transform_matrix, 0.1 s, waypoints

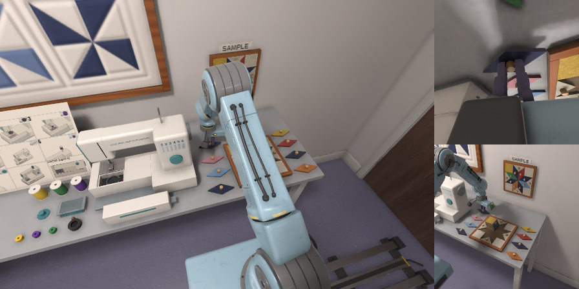R 632 32 36, 0 0 -100, -17 -99 0, 13. Camera 16 164 717, 65 -18 -74, -27 -96 0
matrix: 0.986 -0.166 0.001 0.632 -0.167 -0.986 0.004 0.032 0.001 -0.004 -1.000 0.036; gripper: 0.013

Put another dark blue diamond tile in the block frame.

matrix: 0.986 -0.166 0.002 0.625 -0.166 -0.986 0.003 0.027 0.001 -0.004 -1.000 0.056; gripper: 0.011
